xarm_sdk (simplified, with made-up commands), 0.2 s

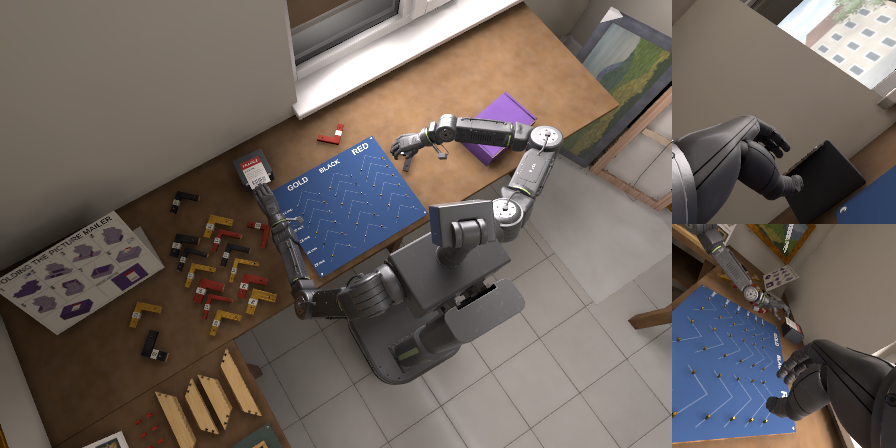R 470 -170 948, 7 15 -99, 43 89 17, 26, tips 13 20 105, 18 58 105, 3 59 105, -10 59 103, -23 61 92. L 639 298 841, 88 -2 -48, -47 1 -88, 33, tips 13 -17 104, 18 -63 105, 3 -62 105, -10 -63 102, -23 -65 92. Base. Camera -81 394 2444, 28 -15 -95, -49 -87 -1
right.set_servo_cartesian([469.9, -169.5, 948.5, 170.3, -0.2, 154.3])
right.set_gripper_position(273)
right.move_thumb(12.9, 19.9, 104.6)
right.move_index(17.6, 58.2, 105.4)
right.move_middle(3.4, 58.5, 105.3)
right.move_ring(-10.4, 59.4, 102.6)
right.move_little(-23.2, 61.1, 91.8)
left.set_servo_cartesian([638.5, 297.6, 840.9, -118.4, 0.0, -91.6])
left.set_gripper_position(350)
left.move_thumb(13.0, -16.6, 104.1)
left.move_index(17.7, -62.6, 105.5)
left.move_middle(3.3, -62.2, 104.9)
left.move_ring(-10.2, -62.8, 102.1)
left.move_little(-23.1, -64.9, 91.7)
base.move(0.0, 0.0, 0.0)

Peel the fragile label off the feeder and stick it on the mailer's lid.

right.set_servo_cartesian([469.9, -169.7, 948.2, 170.2, -0.2, 154.3])
right.set_gripper_position(270)
right.move_thumb(12.9, 20.7, 104.5)
right.move_index(17.6, 58.3, 105.4)
right.move_middle(3.4, 58.4, 105.4)
right.move_ring(-10.4, 59.3, 102.6)
right.move_little(-23.2, 60.9, 91.8)
left.set_servo_cartesian([639.6, 297.8, 836.4, -118.1, 0.1, -91.7])
left.move_thumb(13.1, -16.4, 104.1)
left.move_middle(3.3, -61.6, 104.2)
left.move_ring(-10.2, -62.7, 102.1)
left.move_little(-23.1, -64.8, 91.7)
